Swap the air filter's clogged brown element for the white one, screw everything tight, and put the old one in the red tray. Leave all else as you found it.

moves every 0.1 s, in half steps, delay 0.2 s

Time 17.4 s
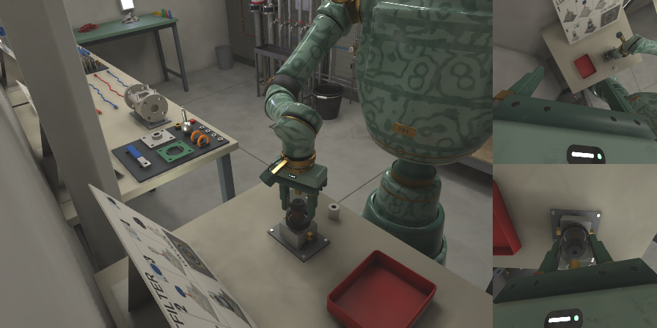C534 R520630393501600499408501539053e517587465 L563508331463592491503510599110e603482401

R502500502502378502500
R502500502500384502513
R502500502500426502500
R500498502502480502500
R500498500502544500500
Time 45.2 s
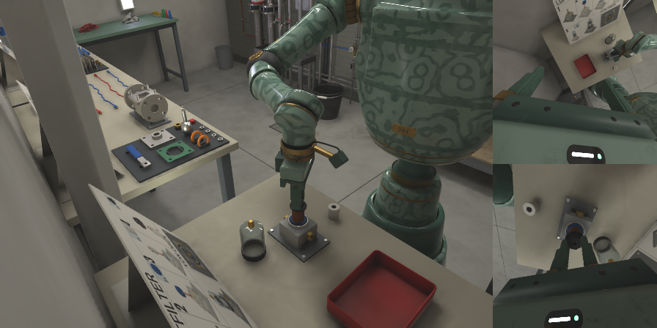C534 R520624393500600500477500403023e506572464 L563508331462592491503511599110e603482401

R500500500500378500500e510518500
R502500500500378500500
R502500500502378500500
R502500500502378500500
R502500500502378500500e512516500
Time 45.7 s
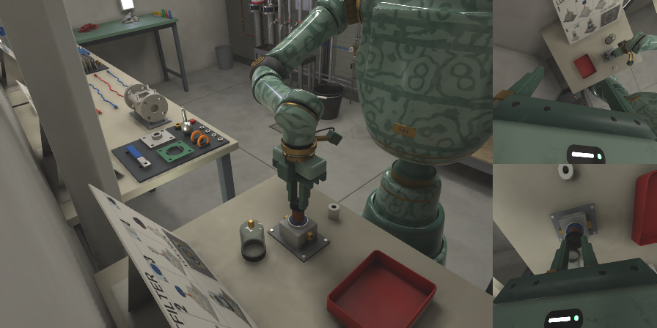C534 R520624393500600500577500437023e508575465 L563508331462592491503511599110e603482401

R502500502502378500500
R502500502502378498500
R502500502502378498500
R502500502500376498500e512518500
R502500502500376498500
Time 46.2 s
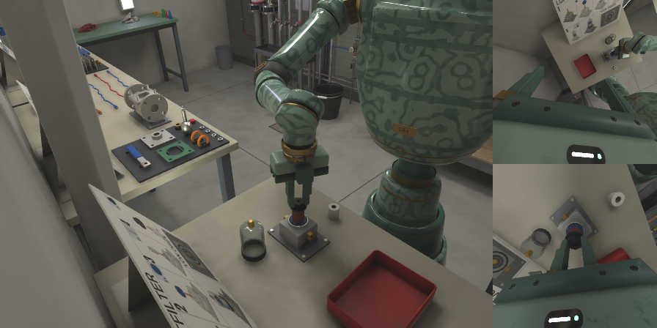C534 R520624393500600500591500541023e511579464 L563508331462592491503510599110e603482401

R502500502502378500500
R502500502502378500500
R502500502502378500500e512516498
R502500502502378498500
R502500502502378498500
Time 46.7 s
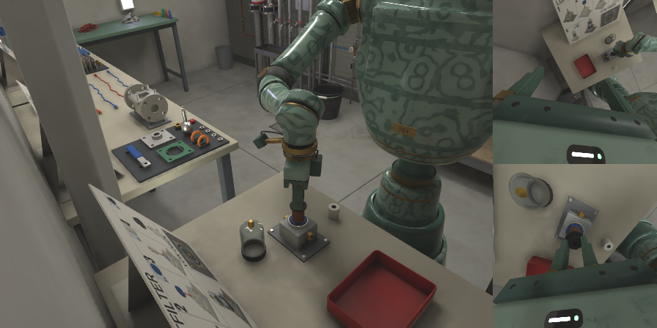C534 R520624393500600500503501600023e513583464 L563508331462592491503511599110e603482401

R502500502502378500500
R502500502500376500500e514514500
R502500502500376498500
R502500502502378500500
R502500502502378500500e514514498
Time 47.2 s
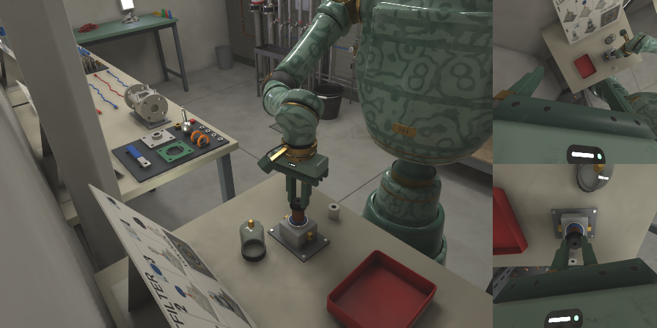C534 R520623393500600500411500546023e516586464 L563508331462592491503511599110e603482401

R502500502502378498500
R502500502502378498500
R502500502502386498519e514510498
R502500502502426498500
R502500502500478500500
